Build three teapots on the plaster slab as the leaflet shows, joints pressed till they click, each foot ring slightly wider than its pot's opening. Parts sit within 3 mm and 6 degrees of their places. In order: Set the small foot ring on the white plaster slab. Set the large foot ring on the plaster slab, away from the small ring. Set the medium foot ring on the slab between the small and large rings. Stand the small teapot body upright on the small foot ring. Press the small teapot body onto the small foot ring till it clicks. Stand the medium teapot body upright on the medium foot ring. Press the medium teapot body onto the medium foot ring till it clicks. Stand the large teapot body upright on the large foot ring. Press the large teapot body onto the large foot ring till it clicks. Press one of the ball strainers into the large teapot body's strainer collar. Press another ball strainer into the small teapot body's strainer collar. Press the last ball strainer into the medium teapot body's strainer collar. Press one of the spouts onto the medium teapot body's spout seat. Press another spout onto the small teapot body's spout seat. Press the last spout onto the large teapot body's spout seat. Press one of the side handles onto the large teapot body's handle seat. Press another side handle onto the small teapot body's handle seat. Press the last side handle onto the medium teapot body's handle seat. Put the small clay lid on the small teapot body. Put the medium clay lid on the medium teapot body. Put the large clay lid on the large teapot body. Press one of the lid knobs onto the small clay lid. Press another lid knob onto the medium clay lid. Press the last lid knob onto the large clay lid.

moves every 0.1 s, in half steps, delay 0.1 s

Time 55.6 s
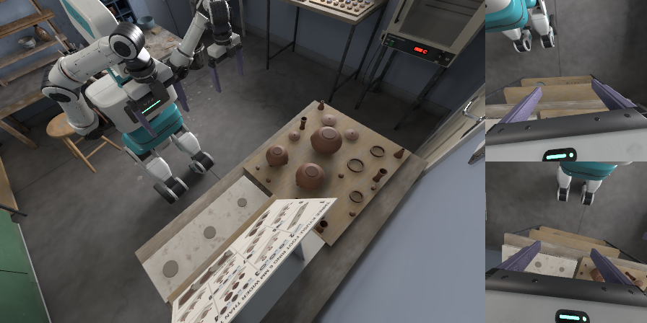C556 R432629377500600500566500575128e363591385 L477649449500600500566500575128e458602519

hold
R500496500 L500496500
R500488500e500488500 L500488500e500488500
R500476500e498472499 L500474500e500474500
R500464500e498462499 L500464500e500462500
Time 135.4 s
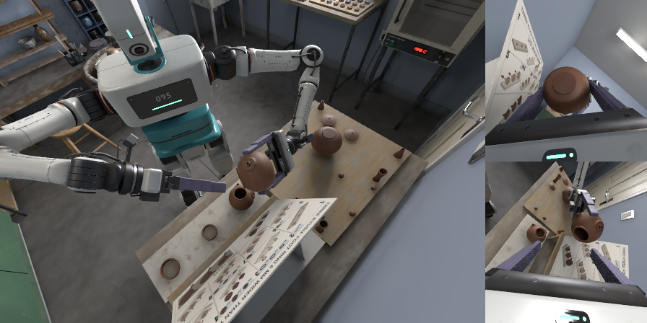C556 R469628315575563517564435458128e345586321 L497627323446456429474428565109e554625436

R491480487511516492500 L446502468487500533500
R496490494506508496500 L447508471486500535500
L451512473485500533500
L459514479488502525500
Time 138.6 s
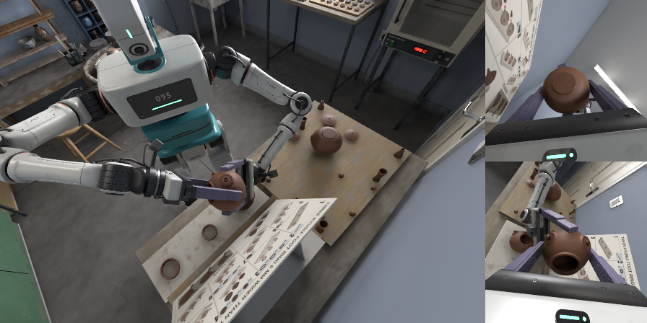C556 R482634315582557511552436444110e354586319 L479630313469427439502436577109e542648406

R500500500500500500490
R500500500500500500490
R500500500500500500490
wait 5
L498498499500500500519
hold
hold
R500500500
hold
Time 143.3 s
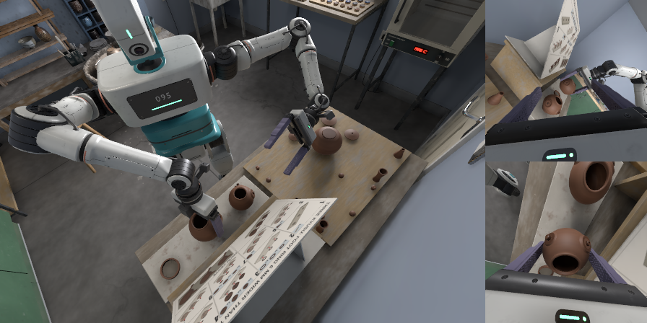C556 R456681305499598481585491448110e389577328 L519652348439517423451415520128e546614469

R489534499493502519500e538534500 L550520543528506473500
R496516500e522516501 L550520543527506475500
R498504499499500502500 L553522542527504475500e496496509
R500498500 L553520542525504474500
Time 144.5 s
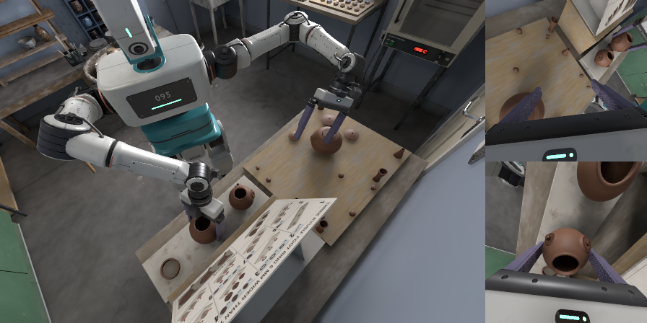C556 R454688305487597477585499447110e398584327 L554664378465585461411456485128e544609472

L556520546526504472500
L556520546528504473500
L554522545527504475500
L552528544527504475500
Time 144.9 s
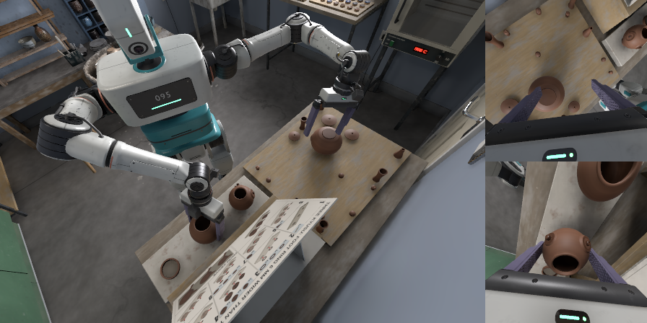C556 R454688305488597477585498447110e398584327 L566668388481596480404478481128e546609469

L549530541525504474500
L537530530521504479500
L520526518516504485500
L509516509508502493500
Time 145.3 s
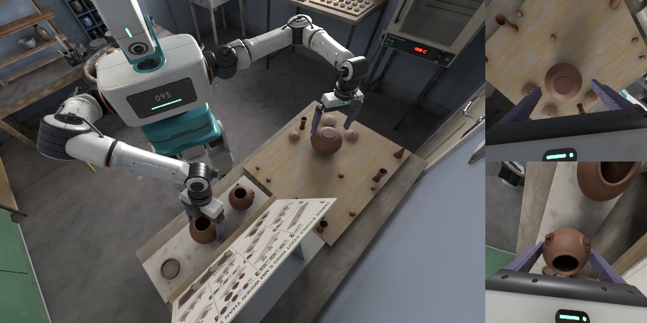C556 R454688305487597477585499447110e398584327 L575675395497600498402497482128e547610466

hold
hold
L498500499500500500500
hold
hold
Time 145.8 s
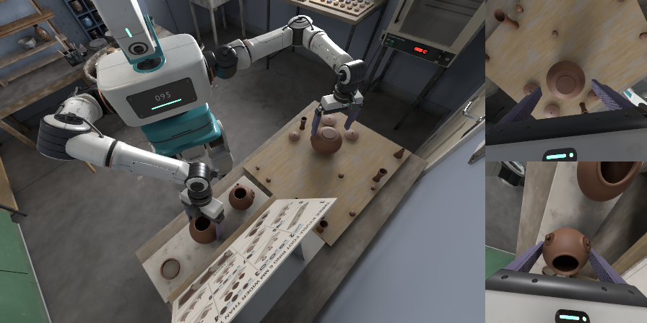C556 R454688305487597477585499447110e398584327 L576676396500600500402500482128e547610466

R500500500
R498500499
hold
hold
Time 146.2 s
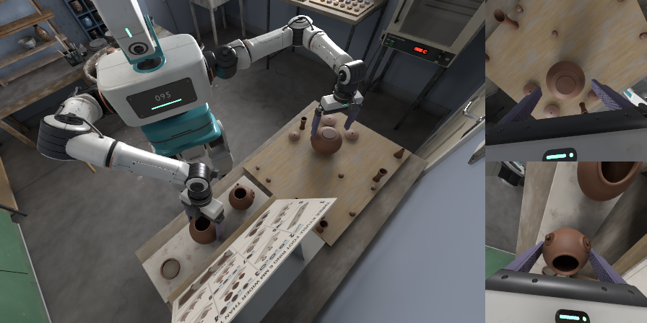C556 R454688305487597477585499447110e398584327 L576676396500600500402500482128e547610466

hold
R503504499505500509500e511526496
R504510500508500515500e519548491
R502514501507500512500 L501502498
R500510500504500506500
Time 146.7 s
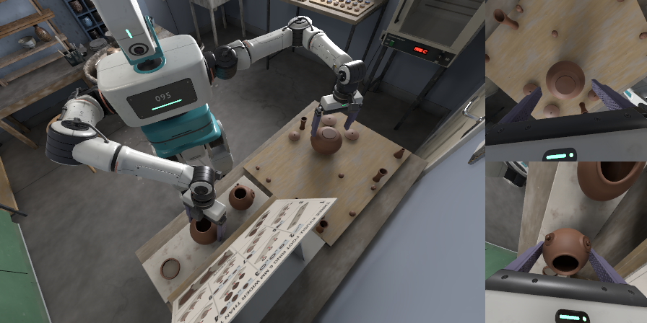C556 R454689305482596481585506447110e400589326 L576676396500600500402500482128e547611466

R500506500
R503504499
R503502499498500499500
R503500499497500496500
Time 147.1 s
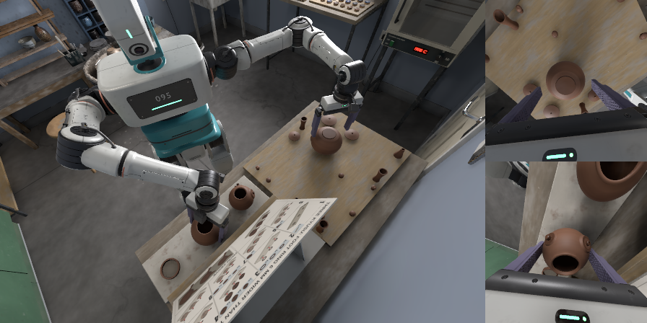C556 R454691304479596482585509447110e402592326 L576676396500600500402500482128e547611465

R500500500496500494500
R497502501495500491500
R496504503495500491500
R496504503496500494500
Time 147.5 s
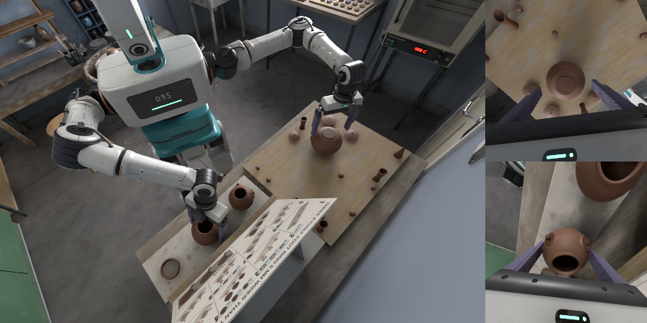C556 R454692304484596479585503447110e400591326 L576676396500600500402499482128e547611465

R497504501497500496500
L500500500
hold
hold
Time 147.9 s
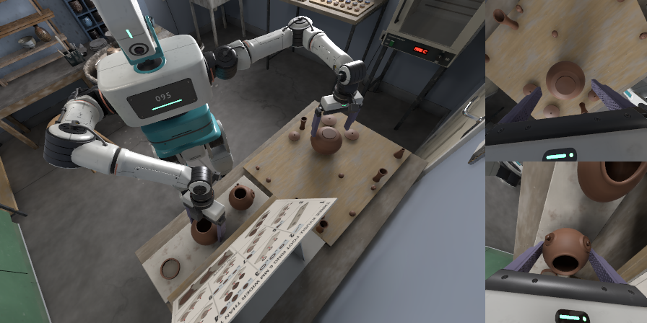C556 R454692305487597477585499447110e398589325 L576676396500600500402500482128e547611465

R500500500
R500500500500500500510
hold
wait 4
R499478497
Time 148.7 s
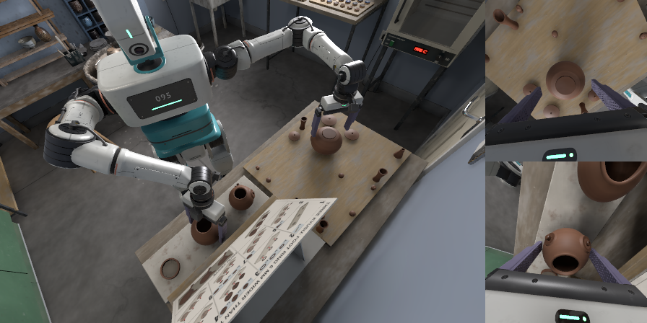C556 R454692305487597477585499447120e398589325 L576676396500600500402500482128e547611465

R497456496
R496438494
R496434494502500501460
R496442494501500503460
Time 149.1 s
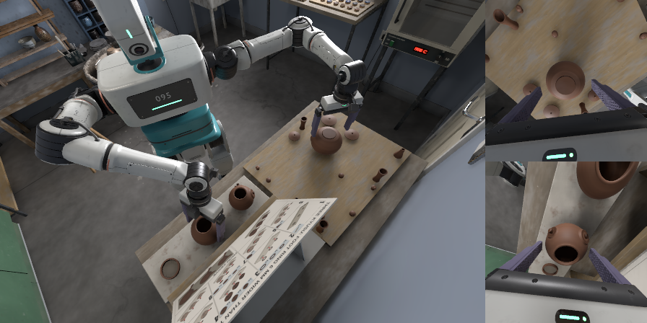C556 R453684304487597477585499447120e395585326 L576676396500600500402500482128e547611465

R497456496499500502460
R499476497
R501492498500500500461
hold
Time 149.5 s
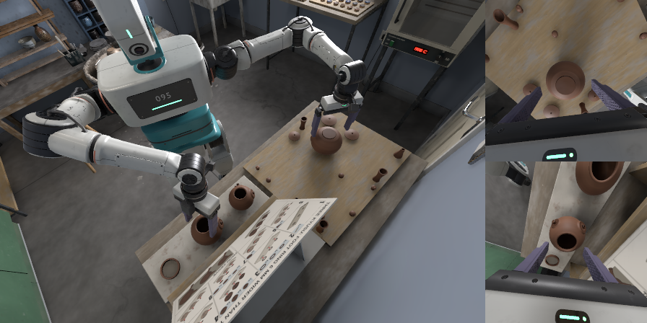C556 R453674303486596477585499447080e393581327 L576676396500600500402500482128e547611465

R500502500500500500465
hold
hold
hold
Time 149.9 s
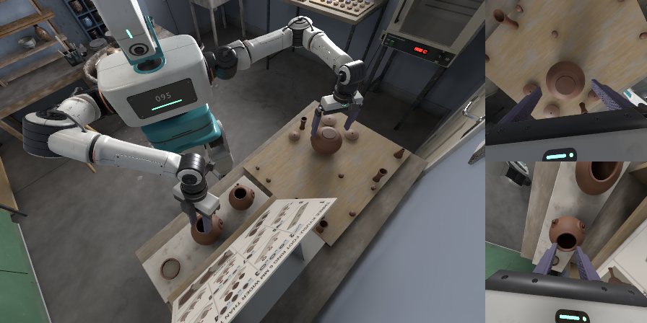C556 R453674303486596477585500447045e393581327 L576676396500600500402500482128e547611465

hold
R500506500
R500512500
R500514500
R500512500
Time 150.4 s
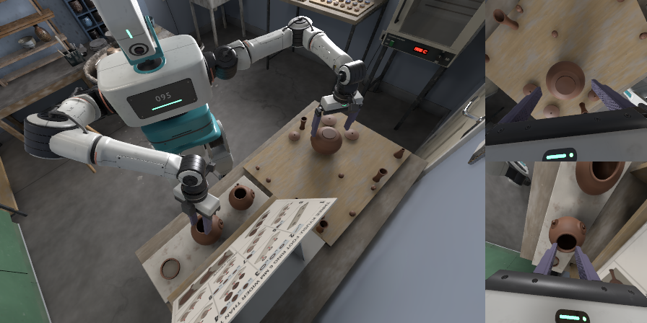C556 R453676303486596477585500447045e393581327 L576676396500600500402500482128e547611465

R500508500
hold
hold
R500516500
R499528502
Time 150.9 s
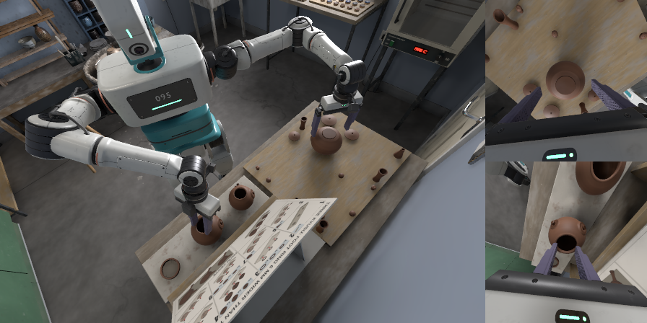C556 R453676303487596477585499447045e393582326 L576676396500600500402500482128e547611465

R499538502
R497544501
R497546501
R497544501
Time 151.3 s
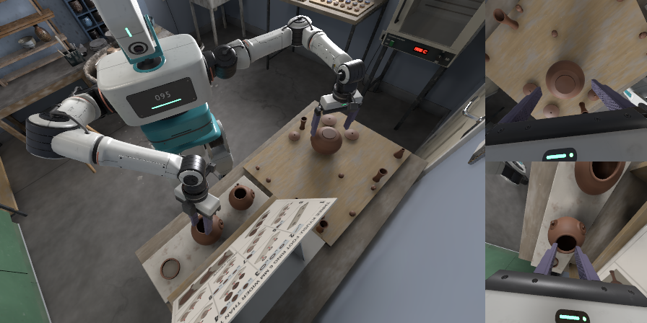C556 R453677303487596476585498447045e394582326 L575676396500600499402500482128e547611465

R497534501
R497522501
R497512501e502500501
R498506499e501496503
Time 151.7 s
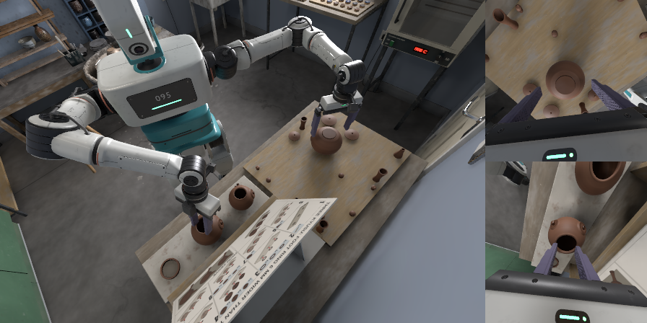C556 R453677303487596477585499447045e393582326 L576676396500600500402500482128e547611465

R500504500
hold
hold
L500522500
L503546499501498498500
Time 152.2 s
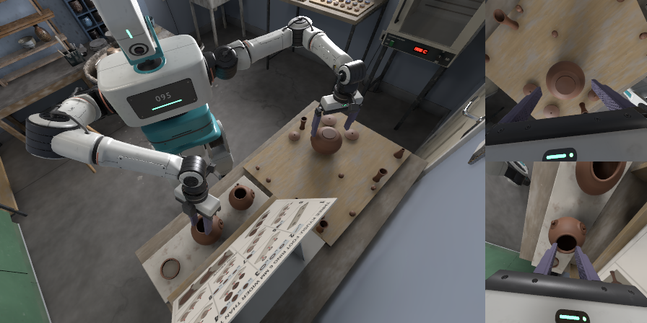C556 R453677303486596477585499447045e394582327 L576676396500600500402500482128e547611465

L503556499
L500554500
L500546500
L502538501
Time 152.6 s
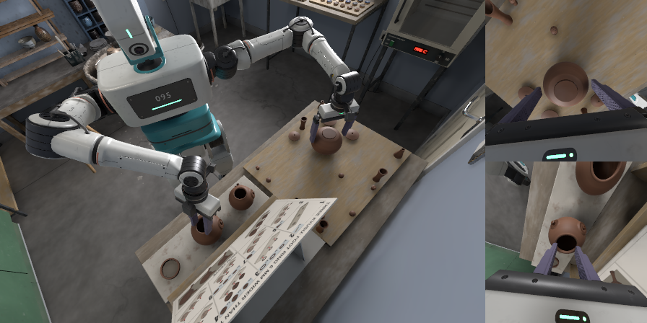C556 R453677303486596477585499447045e394582327 L576687396500600500402500481128e548611465

L502528501
L500518500
L501508498
hold
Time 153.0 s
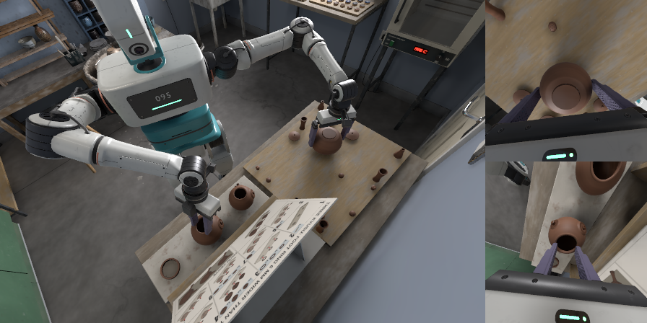C556 R453677303486596477585499447045e394582327 L576693396500600500402500481128e548612464

hold
L500500500500500500460
L500500500500500500460
L500502500500500500460
hold
L500502500500500500490
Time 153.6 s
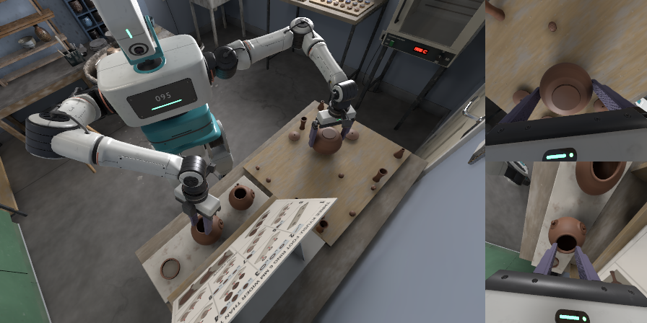C556 R453677303487596477585499447045e394582327 L576693396500600500402500481126e548612464

L500502500500500500490
L500502500500500500490
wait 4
R498494499 L498492499
R498482499 L498480499
R498470499 L499464497
R500466500501500498500 L495452496499500502500
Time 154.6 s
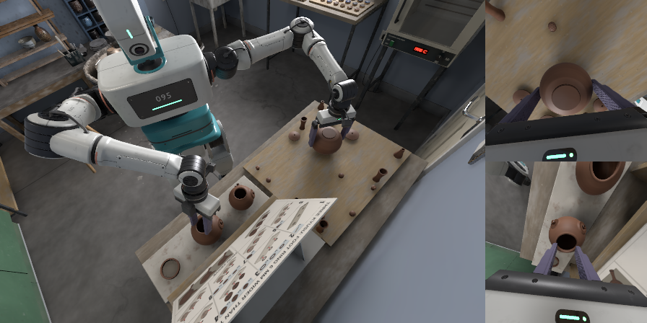C556 R453675303486596477585500447045e393581327 L576692396500600500402500481126e548612465

R501472503508504493500 L474442481497498512500
R503480504516510485500 L447438467496496522500
R504484506520514481500 L428446455497494530500
R507484510524514478500 L418458449497492534500
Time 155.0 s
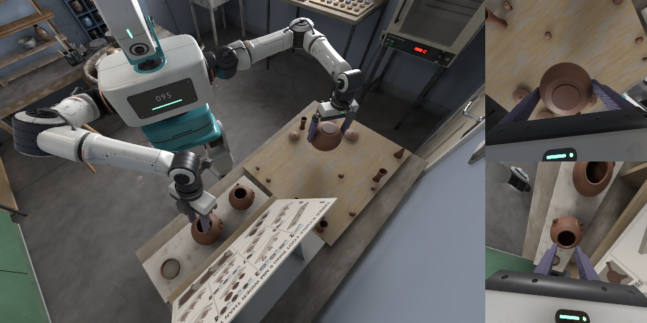C556 R453669303491598483583498444045e388579326 L570681392492600498402491480126e548612463

R506484511526514477500 L414466447494492537500
R506484511527514475540 L414470447494492537500
R506482511527516475540 L413472446494492537500
R506482511526516477540 L411472445494492537500
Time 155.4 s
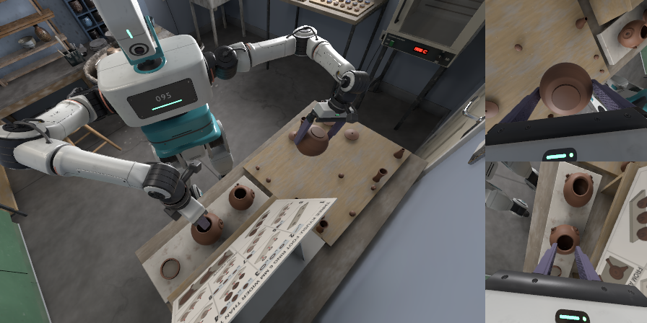C556 R455665305508600502576495435045e378582321 L552673381466594493410465475126e551616456

R507482514526514477540 L413474446494492537500
R507482514524514476540e452518489 L415474445496492538500
R507482514524516476540 L415474445496492538500
R507480514526516477532 L415474445495492535500
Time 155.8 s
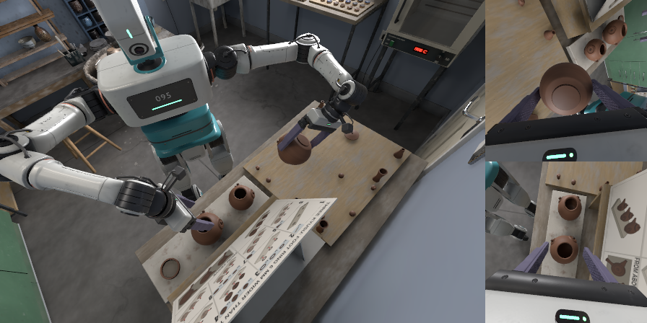C556 R456661308526595519567496426096e367587318 L533667368442580487425440472126e553620450

R506480516526514477500 L413474444495492535500e503512479
R506480516525514474500 L413474444494492537500
R504482515527516475500 L417474446494492537500
R503482517526514477500 L417474446494492537500
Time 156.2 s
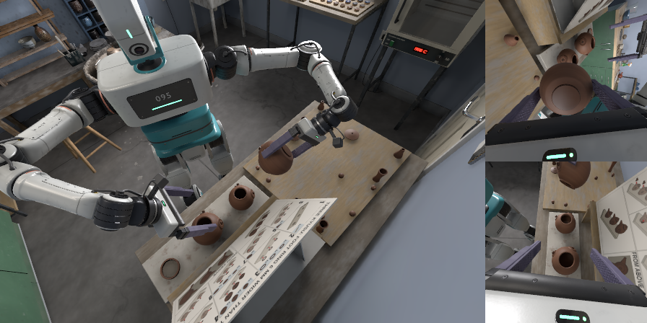C556 R457657311543585531559500419128e357594316 L516663358425564481443424470126e553623444

R505482518524514476500 L418474444494490537500
R506482516524516476500 L418474444494490537500
R504482515527516475500 L418474444494492537500
R503482517527514475500 L418476444494492537500
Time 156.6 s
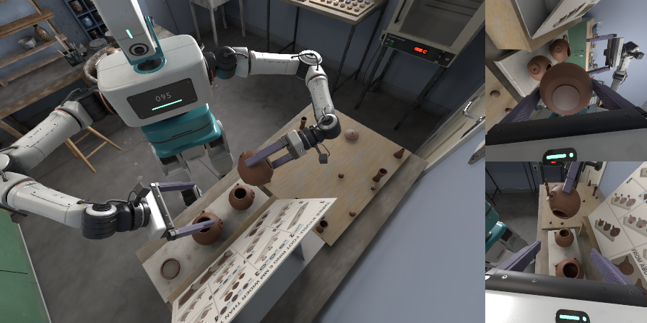C556 R458653315561568540550506413128e346602316 L498657345412539473468410471126e553629438

R504482515526514477500e461534508 L420476445494492537500
R504482515526514477500 L423476448495492535500
R503482517524514476500 L438480458495494529500e487536467
R501484516524514476500 L457486469497494521500
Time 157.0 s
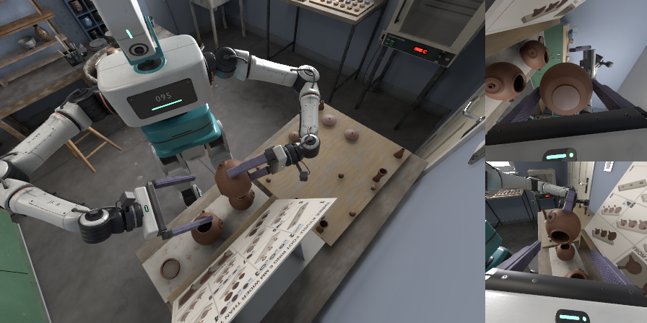C556 R459649318578545544540517410128e338610317 L478652332406509466500403474126e551639429

R501486512520512481500 L478492485498496510500
R501490507516508485500 L493496497
R502494505508504493500
hold
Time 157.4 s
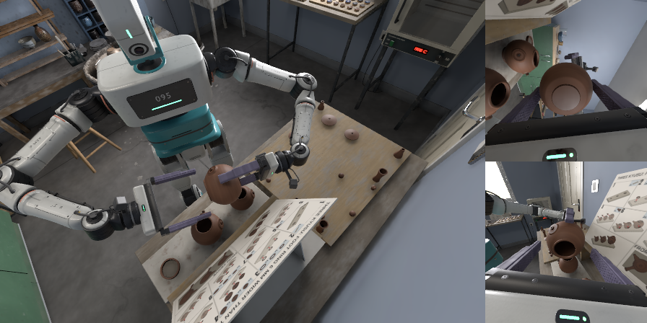C556 R460646321587526542535525410128e331619320 L472650327407500463510403476126e549643426

hold
R500500500500500500500
R504502502
R521506512
R539510520497500501500
